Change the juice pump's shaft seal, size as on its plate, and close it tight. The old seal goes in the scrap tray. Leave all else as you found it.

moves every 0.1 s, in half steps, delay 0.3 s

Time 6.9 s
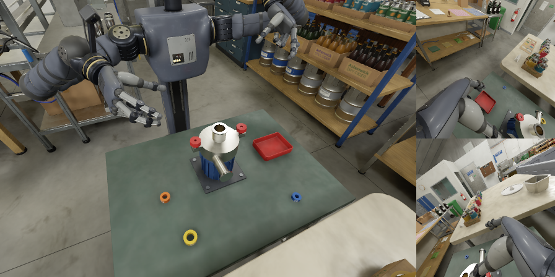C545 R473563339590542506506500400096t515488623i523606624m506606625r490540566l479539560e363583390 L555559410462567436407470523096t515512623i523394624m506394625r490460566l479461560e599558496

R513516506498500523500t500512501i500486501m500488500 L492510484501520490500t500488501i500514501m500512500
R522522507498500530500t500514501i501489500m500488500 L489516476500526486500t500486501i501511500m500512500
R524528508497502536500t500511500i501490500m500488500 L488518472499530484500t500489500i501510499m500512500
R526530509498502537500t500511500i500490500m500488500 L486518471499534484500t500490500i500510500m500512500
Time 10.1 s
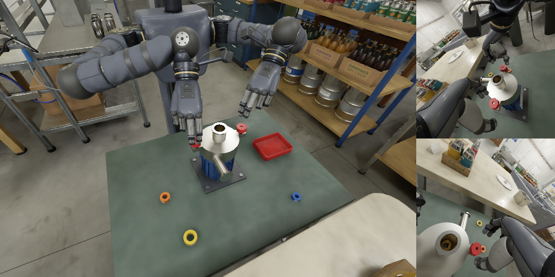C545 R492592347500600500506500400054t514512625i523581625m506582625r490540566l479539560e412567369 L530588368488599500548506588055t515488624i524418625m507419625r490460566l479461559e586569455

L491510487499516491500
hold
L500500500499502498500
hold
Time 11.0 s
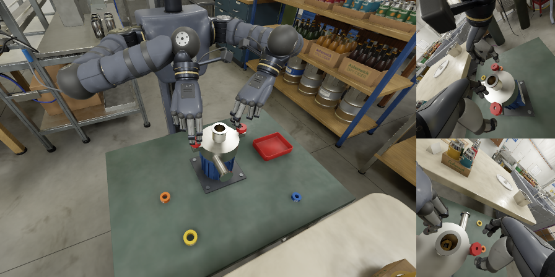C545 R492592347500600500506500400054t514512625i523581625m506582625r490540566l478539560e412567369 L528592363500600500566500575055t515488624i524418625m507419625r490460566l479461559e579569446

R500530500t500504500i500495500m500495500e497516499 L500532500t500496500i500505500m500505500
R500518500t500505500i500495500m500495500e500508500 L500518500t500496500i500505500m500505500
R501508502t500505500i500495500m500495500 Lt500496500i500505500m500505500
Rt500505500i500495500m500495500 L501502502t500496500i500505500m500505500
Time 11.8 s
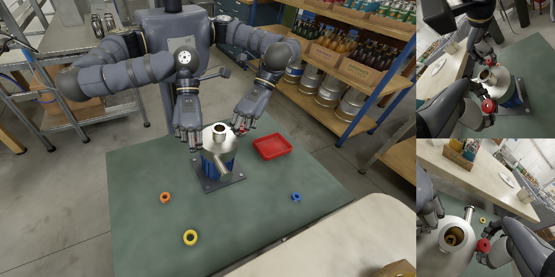C545 R492603348500600500506500400031t515523625i523569625m506569625r490540566l478539560e410569369 L527603363500600500566500575032t515478625i524431625m507431625r490460566l479461559e581574447

R498500501500472500500t502524494i499491497m500491496r500501498l500500498 Lt502477493i498512497m499511496r500499498l500500498
R499500503500446500500t504538486i498484494m499484492r500500497l501500497 L498500501500498500500t503465485i498519493m499517492r500500497
R500500500500424500500t504540482i497482493m499481491r500500497 L498500501500480500500t502472490i498516495m500513495l501500497
R499498498500410500500t503540482i497480492m499480490r500500497l501501497 L498500501500458500500t503472490i498517495m500513495r500500497
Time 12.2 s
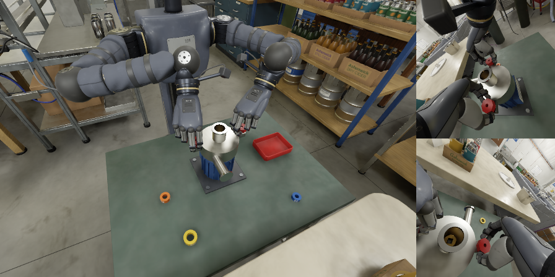C545 R492603347500600500507500400027t515522624i524564625m506565626r490540566l479539560e410569369 L527602363500600500566500575027t515475625i524432626m506433625r490460566l479461559e581574447

R499498498500404500500i497481493m500480491r500500497 L500500500500440500500t505470489i497517495m500514495r500500497l501499498
R498498497500404500500r500500497l500500498 L500500500500428500500t506467487i497518494m500516493r500500497l500500498
R498498497499416498500t500539482r500500497l500500498 L500500500500424500500t507464484i497520492m500517492r500500497l500500498
R499498496501432497500 L499500498500424500500t507462483i497522492m499518492l500500498
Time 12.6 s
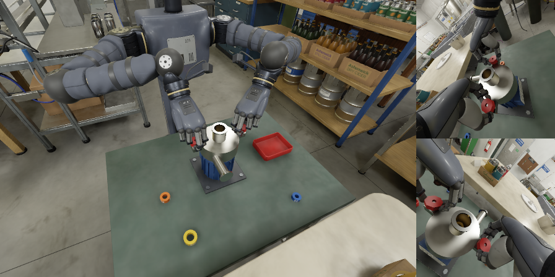C545 R492603348500600500556500417022t518527624i523564625m504565625r490540562l479539556e399572371 L527603363500600500554500584024t513473624i524434625m506435625r490460562l479461556e582574448

R499498496501462497500t498539482i498480492r500501497l500501498 L499500498500434500500t507461482m499519491r499499497l500499498e482476481
R499498496499486498500 L499500498500448500500l500499498
L499500498500470500500t508460482
Rt497539482r499501499l500501499
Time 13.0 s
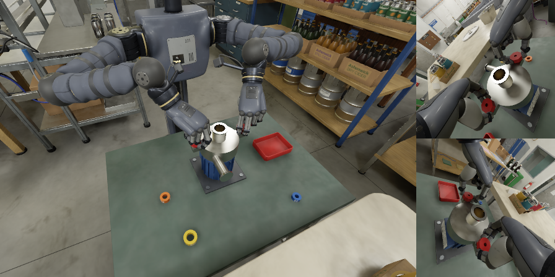C545 R492603348500600500594500466022t519527624i523564625m504564625r491540559l479540553e394576372 L527603363500600500502500600023t513473624i524434625m506436625r491460559l479460554e581569447

R499498496500502500500 L499500498501498502500t509460481r500498499l500499499
hold
Rr500502499
Rt498530489i498485495m501485494r500501499 Lt507469488i497516494m499514494
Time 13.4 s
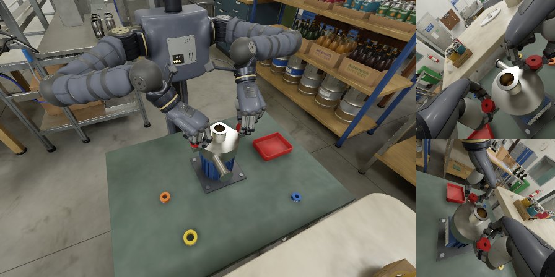C545 R492603348500600500596500472022t518526624i523564625m504564625r490541557l478541552e393576372 L527603363501600500477501597023t513473624i525435625m507436625r490459557l478459552e578567445

R498500494t499511497i499495498m501495498r500499500 L499502498t502489497i499506498m500505498
R498502494t500499500i500501500m500501500 L499504498t500501500i500499500m500499500r500501500
R499504496t500498500i500502500m499502500 Lt500502500i500498500m500498500
R498502497t499498500i500503500m499503500 L497504499t500502500i500497500m500497500
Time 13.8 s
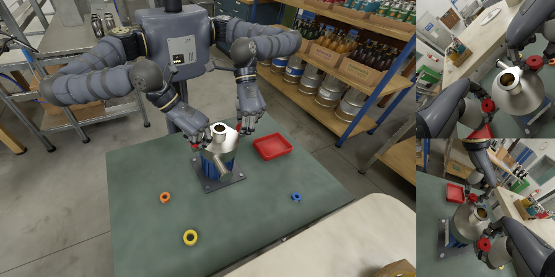C545 R492603348500600500596500472023t518526624i523564625m504564625r490543556l478542551e393576372 L528603363500600500477500597023t513473624i525434625m507436625r490457556l478458551e578567445

R494500499t499497500i500504500m499504500 L496500505t500503500i500496500m500496500
R489496505t498490500i500512500m501511500r500498502l501498502 L499496513t501511500i500489500m500487500r500501502l500500503
R486496526t498492500i500513500m502510500r500499506l501497503 L517496525500504500500t502509500i499492500m500487500r500501506l500501504
R485498546t498495500i500510500l500498505 L533498535500508500500t502505500i499495500r500501505l501502506
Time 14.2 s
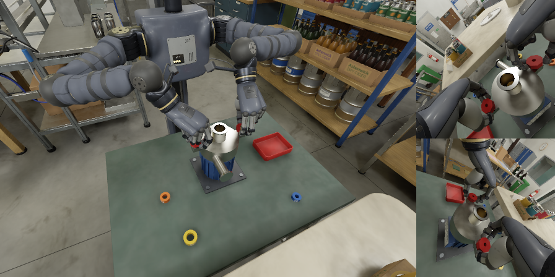C545 R492603348501600500596499472028t518523624i523567625m504567625r490541556l478542551e393576372 L527603363500600500477500597029t513476624i525432625m507433625r490458556l478458551e578567444

R475500546501500502500t498500500i500502500r500500504l500500504 L527500544500510500500i499499500m500499500l500501503
R463500534i500498500m502496499r500500502l500500503 L511500548500510500500m500502500r500500502l500500502
R450502512i500497500m502491499r500500502 L486500543500510500500i499507499m500503500r500500502l500500502
R446502488m500488498r500500502l500500502 L462498533502510499500i500509499r500500502
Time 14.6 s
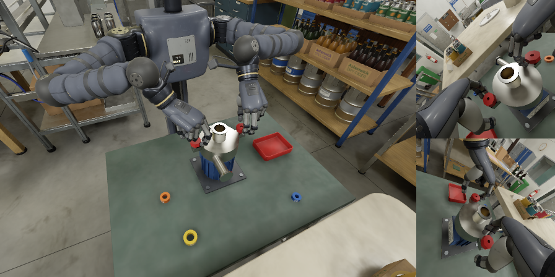C545 R489603352501600499596499471051t516515624i523580625m505582626r490540561l479539555e390576373 L530603367500600500480500598051t514485624i525419626m507420625r490460561l478460555e582568449

R457502461m498487498r500500502l501500502 L446498517502510499500i501508500r500500502
R472502440m496487498 L441500498502512499500r500500502e481490475
R494506430r500500501 L454504475503512501500i501499500r500500502l501501501
R518508444m498501500 L471510460503512501500i500497500m501497501
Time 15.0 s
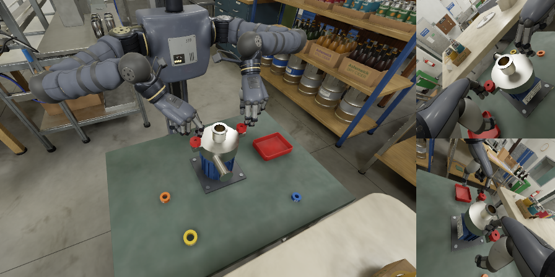C545 R482602357500600500596500473050t515516624i523578625m511584626r490540564l478539558e382576377 L530602377500600499485501599047t515485624i522423625m507422625r490460563l478460558e586568454

R539506464i500505501m499504501 L496510455503510501500i500497500m501492502
R552506487i501508501m500506501 L517508453503510501500m500491502
R552504516i502511501m500505501e534492487 L539506464501508502500m500492502
R544502540i502512501 L557502481498508501500m499493501
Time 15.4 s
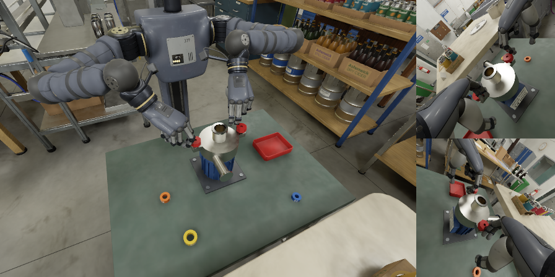C545 R479602346501600500596499472040t515516624i523571625m507572624r490540566l479539559e384577376 L520601374501600499494501600044t515485624i524424625m506428623r490460566l479461559e581567448

R530500562i503509501 L562498502498508501500m499497501
R510498561i503502500 L553496515500508500500m499502500
R481500544i500497500 L537498526500508500500m500504499
R460500529i499495500m501496500 L516498538500510500500i499507500
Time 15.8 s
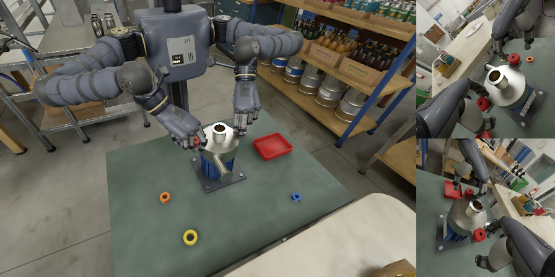C545 R487603346500600500596500471048t515516624i523582626m506578625r490540566l479539559e390576373 L526603366500600500501500600049t515485624i523423625m507419626r490460566l479461559e582569449

R449500510m500493500 L493498543500510500500i500508500
R448500487m499490499 L472498541500510500500i500509500m500501500
R459502460m498489499 L453498527502512499500i501507499
R472504440m496489498 L446502510502512499500i502502500e490492485
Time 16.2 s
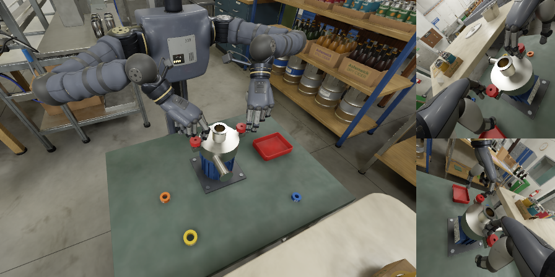C545 R486602356500600500596500472052t515516624i524580626m507586626r490540566l479539559e386576375 L535602371500600500507500600051t515485624i523417625m506421625r490460566l479461559e588570457

R494506434m497498500e514496493 L451504487503510501500i501498500
R517506446m498501500 L461508471503510501500i500496500m502494501
R538506463m499503501 L483510456503510501500i500497500m502491502
R551508483i500509500m500505501 L504510449503510501500m501490502
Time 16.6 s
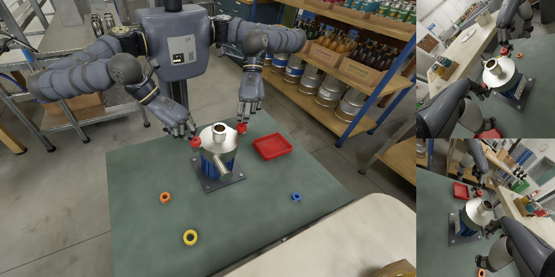C545 R478601352501600500596499472044t515516624i524577626m507572624r490540566l479539559e381576377 L528601378500600499514501599043t515485624i523426625m505427624r490460566l479461559e588569457

R551506512i502513501 L529506457501510502500m500492502
R546504537i503514501 L546500472500508500500m499494501
R534500540i503511501 L534498487500508500500m499500500
R517496518i502503500 L510496493500508500500m499503499
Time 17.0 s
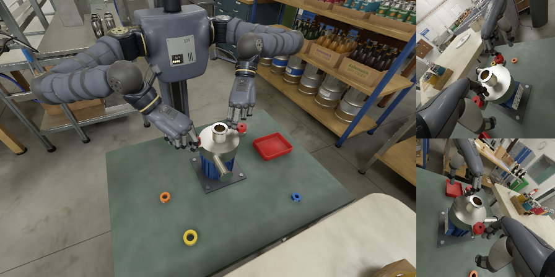C545 R482602343501600500596499471041t515516624i522569624m506575625r490540566l479539559e388576374 L522602370500600500522500598047t515485624i524423625m508423625r490460566l479461559e583570450

R502498499i500497500
Ri500494500 L496500493500502500500i499502500m500503500
hold
hold
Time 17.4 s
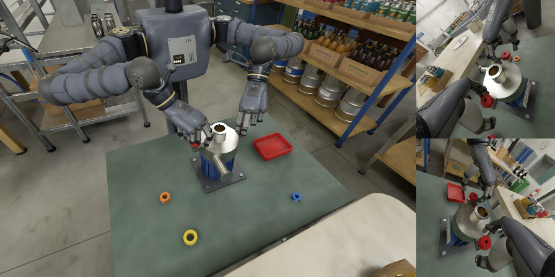C545 R490602349500600500596500472050t515516624i524584626m506578625r490540566l479539559e392576373 L528602366500600500528500596050t515485624i524421625m506420626r490460566l479461559e583571451

hold
hold
hold
hold
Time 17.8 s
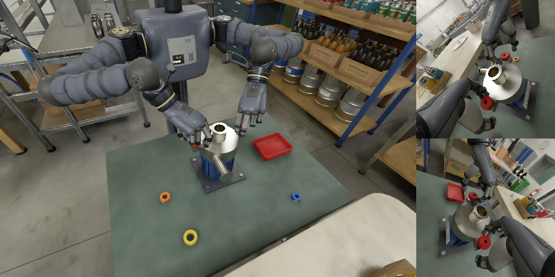C545 R490602348500600500596500471047t515516624i524579626m506578625r490540566l479539559e392576373 L528602365500600500529500596047t515485624i524422625m506422625r490460566l479461559e583571450

R500500500 L498500501
hold
hold
hold
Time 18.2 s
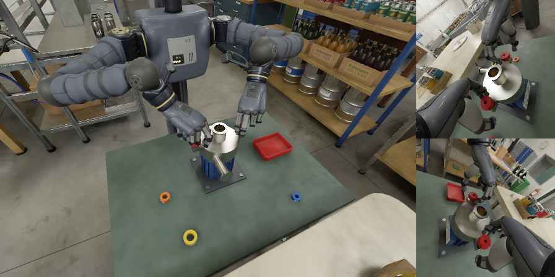C545 R490602348500600500596500471047t515516624i524578626m506578625r490540566l479539559e392576373 L528602365500600500529500596047t515485624i523423625m506422625r490460566l479461559e583571450

R497500524 L524500503
R491498544 L544500509
R478498543 L543498524
R465500533m501495499 L529498540
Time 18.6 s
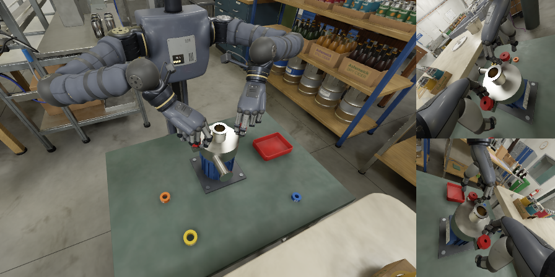C545 R489602349500600500596500471047t515516624i524578626m506578625r490540566l479539559e392576373 L528602365500600500529500596047t515485624i523423625m506422625r490460566l479461559e583571450

R454500514m501491499 L505500547i500507500
R450500493m499488498 L476500547i501509500e516496523
R457500468m498487498 L455500537i502508500e506494508
R470500448m497487498 L445500525e496492493
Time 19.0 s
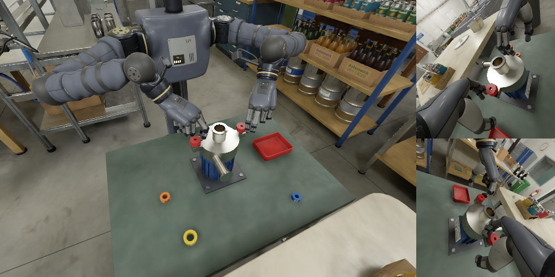C545 R485602357500600500596500472051t515516624i524578626m508586626r490540566l479539559e386576375 L537602370500600500528500596050t515485624i523417626m506422625r490460566l479461559e588572457

R483504432m496494499 L444504499i501499500
R502508438 L449506474i500497500m502494501
R525510454i499504500m497503501e533494485 L469508458m502489502
R544508473i499507500m499505501 L493510450m501489502
